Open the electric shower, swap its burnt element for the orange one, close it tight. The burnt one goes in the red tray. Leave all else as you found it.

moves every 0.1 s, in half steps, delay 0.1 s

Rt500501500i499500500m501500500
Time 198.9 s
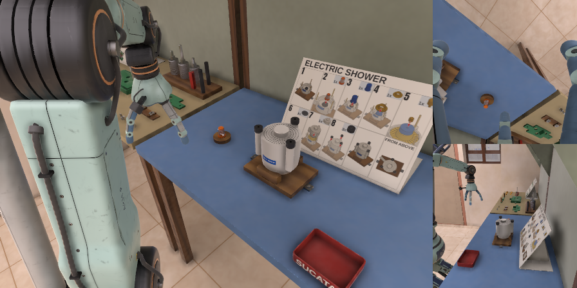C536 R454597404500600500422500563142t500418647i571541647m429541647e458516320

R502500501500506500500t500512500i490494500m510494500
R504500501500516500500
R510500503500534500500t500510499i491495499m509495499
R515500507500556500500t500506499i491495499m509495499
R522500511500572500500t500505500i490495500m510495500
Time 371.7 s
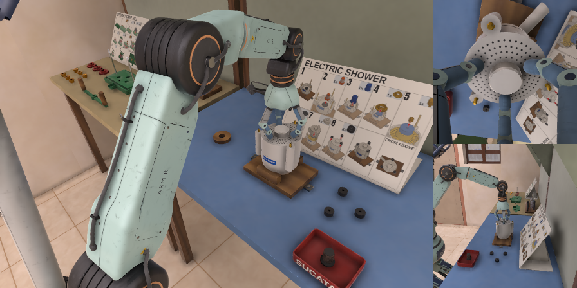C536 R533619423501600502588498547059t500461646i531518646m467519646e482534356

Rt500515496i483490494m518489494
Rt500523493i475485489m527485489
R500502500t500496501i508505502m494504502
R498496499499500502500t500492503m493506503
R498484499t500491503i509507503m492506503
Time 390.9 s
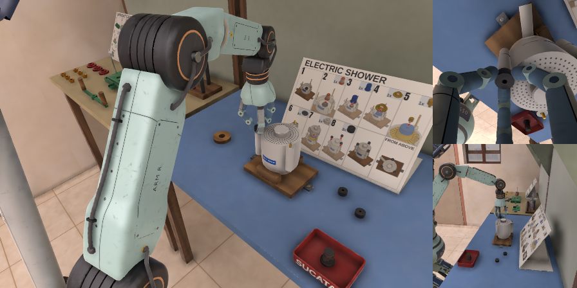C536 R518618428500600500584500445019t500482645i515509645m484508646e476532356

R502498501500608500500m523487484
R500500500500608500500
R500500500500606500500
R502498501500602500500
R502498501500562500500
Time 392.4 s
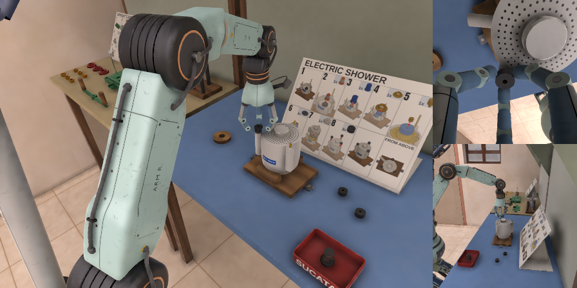C536 R518618428500600500491500400026t500479645i518511646m481510646e476532357

R500500500500392500500t500499500i502501500m498502500
R500500500500392500500t500497501i503502500
R500500500500392500500i503502501m498502500
R500500500500392500500
R500500500500394500500t500499501
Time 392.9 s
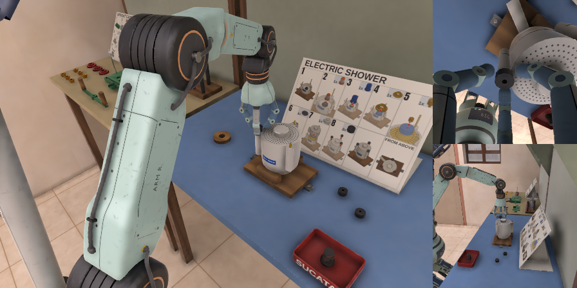C536 R518618428500600500580500440033t500476646i521512646m479512646e476532357

R500500500500394500500t500499500
R500500500500392500500t500499500
R500500500500392500500
R500500500500394500500
R500500500500394500500
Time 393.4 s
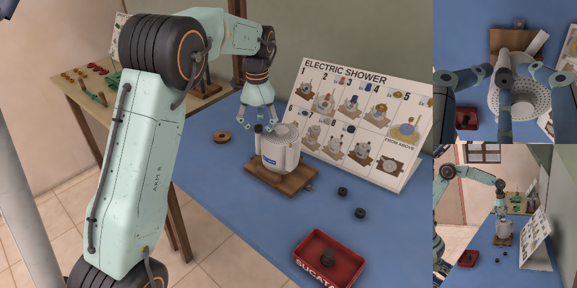C536 R518618428500600500593500537035t500474646i522513647m478513646e476532357

R500500500500394500500
R500500500500392500500
R500500500500392500500
R500500500500392500500
R500500500500392500500
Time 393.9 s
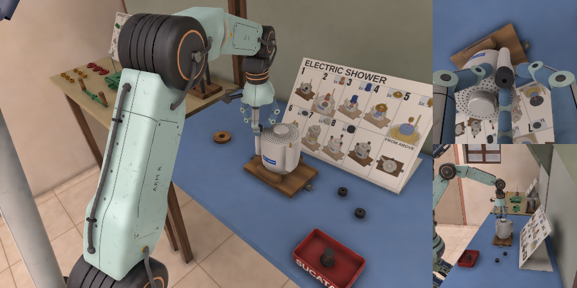C536 R518618428500600500517500599036t500474646i522513647m478513646e476532356

R500500500500392500500
R500500500500394500500
R500500500500392500500
R500500500498392499500
R500500500501392498500
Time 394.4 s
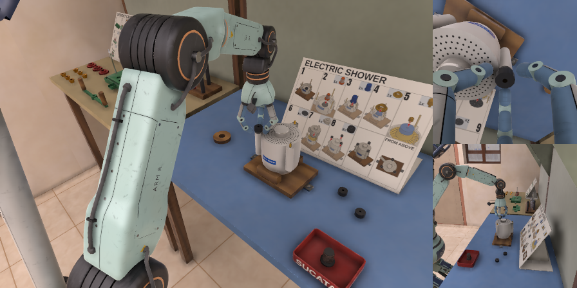C536 R518618428499600500425499566036t500474646i522513647m478513646e476532356

R500500500500394500500
R500500500500394500500
R500500500500398500500
R500500500500438500500
hold
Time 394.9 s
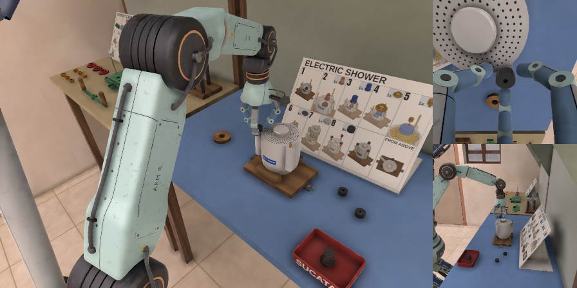C536 R518618428499600500404499471036t500474646i522513647m478513646e476532357

hold
hold
R500500500501502498500t500511500i491495500m509494500
R500500500501506498500t500505498i494496497m505497498
R500500500500508500500t500503500i497498500m502499500
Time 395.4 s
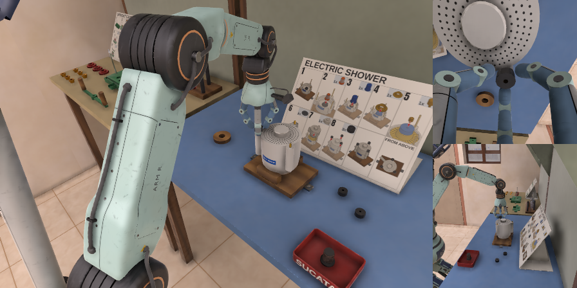C536 R518618428500600500407500463026t500480647i518511647m482511646e476532357

R500500500500508500500t500501500i498499499m501500500
R500500500500506500500t500510497i488493495m511493496
R500500500500514500500t500516493i480488489m519489490
R500500500500550500500t500512494i484491491m515491492
R500500500500586500500t500513494i482490490m517491491
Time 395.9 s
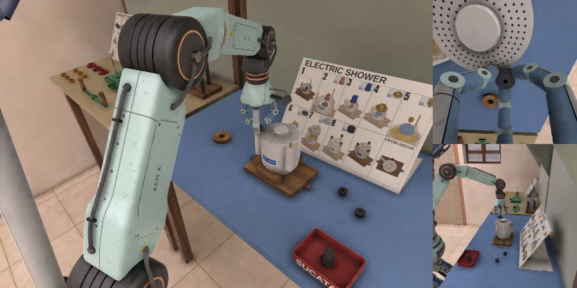C536 R518618428500600500403500477020t500483646i516509646m485509646e476532356

R500498500500604500500t500514493i480490489m517489490
R500498500500608500500t500516492i477489487m519487488
R500500500500608500500t500518490i475488484m521486485
R500500500502608501500t500519490i474487483m522485485
R500498500502606501500
